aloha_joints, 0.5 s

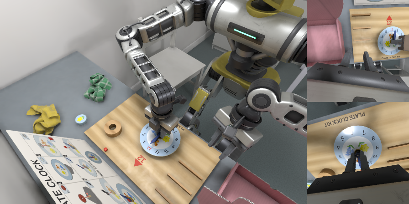R joints 74 23 -87 97 -105 89 -111, 425 -52 777, 0 0 -100, -6 100 0, 14. L joints 80 49 -77 130 -108 91 65, 390 144 880, 30 -7 -95, -23 -97 0, 35. Torso joints 317. Base. Camera 693 193 1387, -44 -46 -77, -72 70 -1
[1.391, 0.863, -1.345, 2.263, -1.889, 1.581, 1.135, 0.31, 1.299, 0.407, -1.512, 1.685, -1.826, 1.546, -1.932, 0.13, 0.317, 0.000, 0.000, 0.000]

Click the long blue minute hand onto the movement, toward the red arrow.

[1.391, 0.862, -1.345, 2.260, -1.888, 1.581, 1.133, 0.31, 1.288, 0.404, -1.521, 1.672, -1.834, 1.535, -1.939, 0.00, 0.317, 0.000, 0.000, 0.000]
